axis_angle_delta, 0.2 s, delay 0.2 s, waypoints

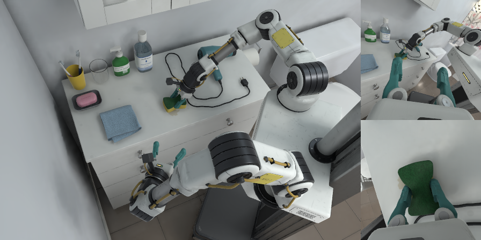R 500 -156 27, 36 31 -88, 66 -75 0, 36. L 395 193 286, 3 -99 -13, -99 -5 13, 72. Camera 269 571 1103, 14 -51 -85, -93 -36 6

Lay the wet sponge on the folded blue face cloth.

right position: 2.7 2.0 -0.1; rotation: -0.47 0.88 0.05 0.4; gripper: 3.4
left position: 0.0 0.0 0.0; rotation: 0.60 -0.72 0.35 0.1
